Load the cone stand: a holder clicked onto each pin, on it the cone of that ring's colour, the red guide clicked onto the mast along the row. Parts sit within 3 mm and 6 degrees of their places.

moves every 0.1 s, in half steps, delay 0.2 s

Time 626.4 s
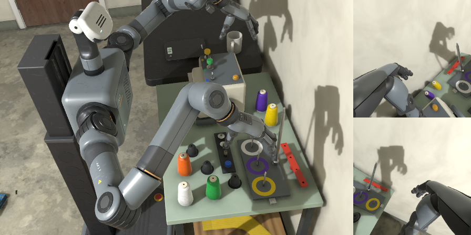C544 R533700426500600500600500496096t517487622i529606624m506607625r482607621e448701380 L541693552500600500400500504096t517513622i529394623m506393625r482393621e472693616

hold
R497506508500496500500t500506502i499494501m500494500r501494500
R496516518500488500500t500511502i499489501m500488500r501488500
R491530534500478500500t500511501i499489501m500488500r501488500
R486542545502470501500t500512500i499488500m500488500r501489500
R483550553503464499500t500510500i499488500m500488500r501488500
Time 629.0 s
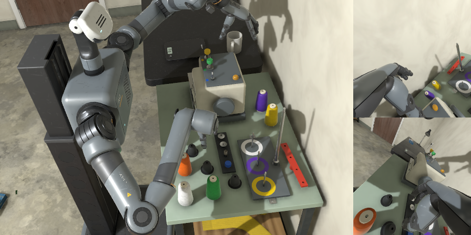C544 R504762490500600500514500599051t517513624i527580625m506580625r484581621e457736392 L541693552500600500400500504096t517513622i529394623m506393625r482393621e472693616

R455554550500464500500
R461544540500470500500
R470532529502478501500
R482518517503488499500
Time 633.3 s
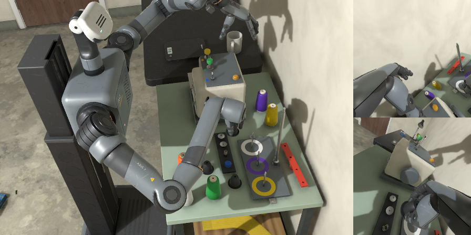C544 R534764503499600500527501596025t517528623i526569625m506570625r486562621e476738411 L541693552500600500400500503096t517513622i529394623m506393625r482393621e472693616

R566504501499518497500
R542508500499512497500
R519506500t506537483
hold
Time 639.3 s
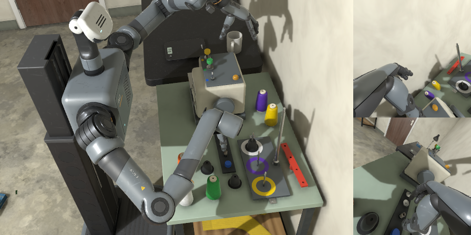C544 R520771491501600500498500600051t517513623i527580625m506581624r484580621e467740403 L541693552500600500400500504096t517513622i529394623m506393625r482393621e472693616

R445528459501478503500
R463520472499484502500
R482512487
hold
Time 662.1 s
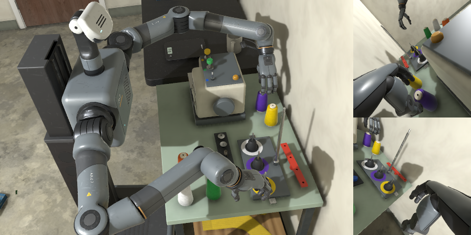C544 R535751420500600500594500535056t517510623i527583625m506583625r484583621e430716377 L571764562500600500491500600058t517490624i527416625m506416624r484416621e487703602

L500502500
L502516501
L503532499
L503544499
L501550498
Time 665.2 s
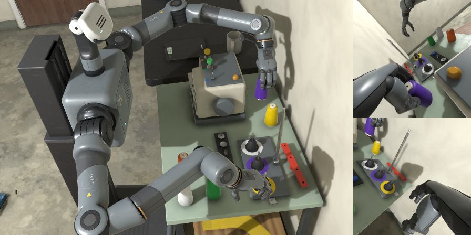C544 R535751420500600500594500535056t517510623i527583625m506583625r484583621e431717377 L567746548500600500491500600036t517478623i526425625m506426625r486432621e486695604

L466472403t504475492e509480485
L465482401i498519495m500509497e513480480
L464490398t504472492i498520495m500510497e516486474
L468498396t505465488i498524494m500511497e521492466
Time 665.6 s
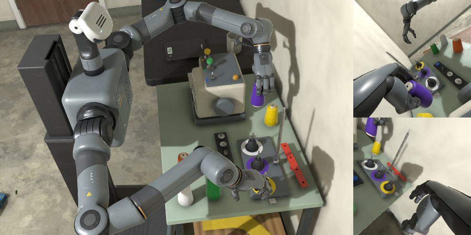C544 R535750420500600500594500535056t517510623i527583625m506583625r484583621e430716377 L559739528500600500491500600036t517478623i526425625m506426624r486432621e487691602

L474506397t505462486i498526493m500512497
L480514396t505460485i498527492m500514496r500502500
L486524397t506461485
L494532403t506462486e530506436
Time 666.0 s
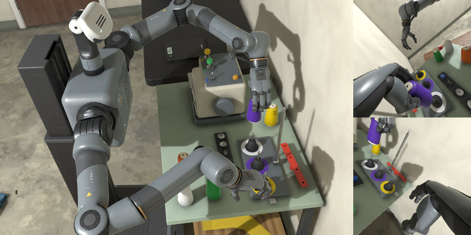C544 R535751420500600500594500535056t517510623i527583625m506583625r484583621e430716377 L553739506500600500491500600036t516478623i526425625m506426624r486432621e491689594

L506538410t506465488i498525493m500513496
L511536425t506467489i498523494
L513532449t506469490i498522494m500512497
L511520474t505471491i498521495m500511497
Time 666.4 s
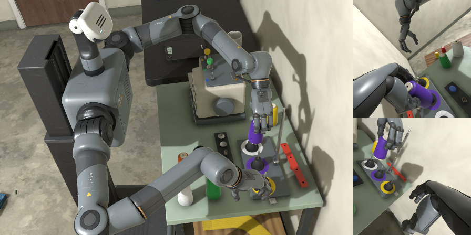C544 R535751420500600500594500535056t517510623i527583625m506583625r484583621e430716377 L553746485500600500492500600036t516478623i526426625m506427624r486434621e498691580

L507510493t504472492i498520495m500510497
Lt504473492
Li498519495
L500498500t504474493
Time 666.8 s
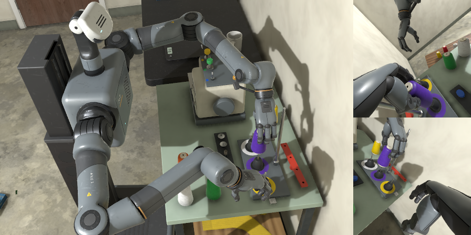C544 R535751420500600500594500535056t517510623i527583625m506583625r484583621e430716377 L555750480500600500491500600036t517479624i526426625m506427625r486434621e500694573

L502508501
L506526501t503472492i498520495
L505546503
L503560502t504468490i498521495m500510497e503524495
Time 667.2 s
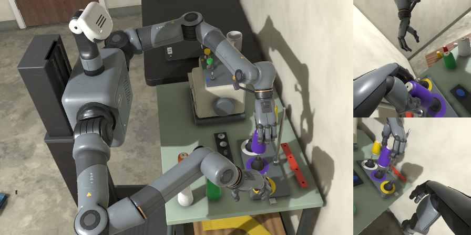C544 R535751420500600500594500535056t517510623i527583625m506583625r484583621e430716377 L555751480500600500491500600036t517479624i526426625m506427624r486434621e500694573

L502564501t504466489i498522494m500511497e500522496
L500556500
L498548499
L498540499
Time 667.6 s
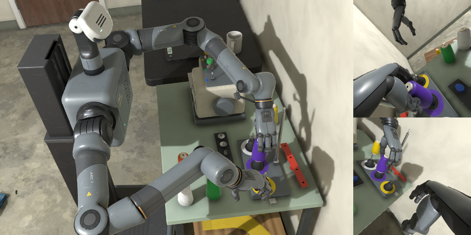C544 R535751420500600500594500535056t517510623i527583625m506583625r484583621e430716377 L556764481500600500491500600036t517479624i526426625m506427624r486434621e501699572

L499534502t505468489
L502528501
L500518500
hold
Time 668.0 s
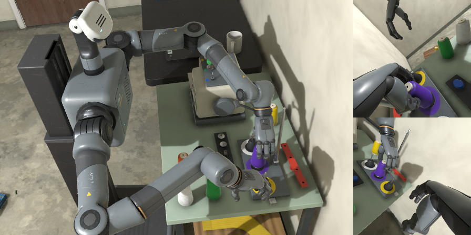C544 R535751420500600500594500535056t517510623i527583625m506583625r484583621e430716377 L556772480500600500491500600036t516479623i526426625m506427625r486434621e501704571

L499506502
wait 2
L500502500t502483497i499511498m500506499
L500498500t500501500i500501500m500501500
Li500499500m500499500r500499500
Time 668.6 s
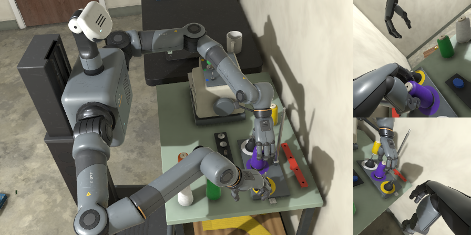C544 R535751420500600500594500535056t517510623i527583625m506583625r484583621e430716377 L556773480500600499491501600036t516479623i526426625m506427625r486434621e501705571

L500498500t500501500i500498500m500498500r500498500
Lt500501500i500498500m500497500r500497500
L500494500t500502500i500497500m500497500r500496500
L500476500t500508500i501492500m500492500r499487500
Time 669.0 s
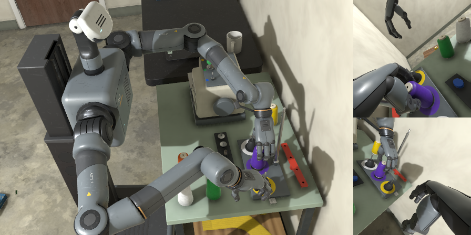C544 R535751420500600500594500535056t517510623i527583625m506583625r484583621e430716377 L556773480500600500491500600041t516482624i526424625m506425625r486432621e501705571

L497454498t500509500i501491500m500491500r499486500
L484442492500502500500i500495500m500494500r499488500e500466507
L468440483500506500500e500462504
L441454466500510500500t501501500e499466502
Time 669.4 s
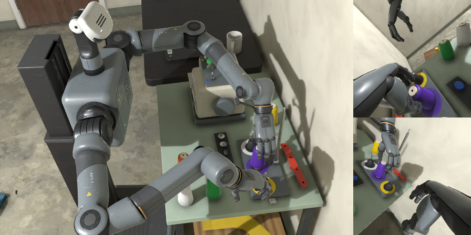C544 R535751420500600500594500535056t517510623i527583625m506583625r484583621e430716377 L555766480500600500491500600056t516489624i527416625m506417625r484420621e501703572

L418470454500514500500
L405482448502516501500
L402488446502516501500
L399492447499516502500e502482482
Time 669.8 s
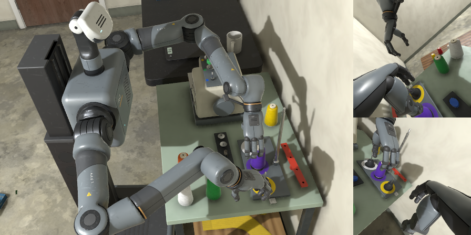C544 R535751420500600500594500535056t517510623i527583625m506583625r484583621e430716377 L542758472501600500500500600059t517491624i527416625m506416625r484416621e500696573

L401494448499516502500e501480479
L401500451500516500500e502486473
L400506452500516500500e504494467
L399510454500516500500e503494464
